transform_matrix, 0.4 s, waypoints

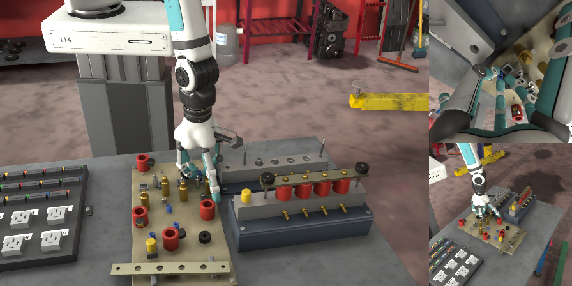R 354 290 889, 0 0 -100, 11 -99 0, 15, tips 0 -15 147, 112 -36 129, 10 13 148, -9 12 147, -113 -37 129. Camera 1068 368 1477, -81 -5 -58, -6 100 1
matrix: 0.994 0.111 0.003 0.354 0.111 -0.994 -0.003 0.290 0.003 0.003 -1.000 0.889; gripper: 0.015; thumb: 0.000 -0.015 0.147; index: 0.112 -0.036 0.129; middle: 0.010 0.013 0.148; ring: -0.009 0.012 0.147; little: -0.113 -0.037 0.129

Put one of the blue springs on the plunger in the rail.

matrix: 0.994 0.112 0.004 0.354 0.112 -0.994 -0.002 0.290 0.004 0.002 -1.000 0.887; gripper: 0.000; thumb: 0.000 -0.009 0.145; index: 0.112 -0.036 0.130; middle: 0.006 0.008 0.146; ring: -0.005 0.007 0.146; little: -0.112 -0.037 0.130
